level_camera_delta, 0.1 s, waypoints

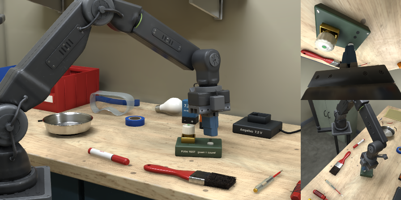R 155 374 1242, 6 99 -13, 89 1 46, 0. Camera 440, 0 23 97, 100 0 0

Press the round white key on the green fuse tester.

R501512499515500507501
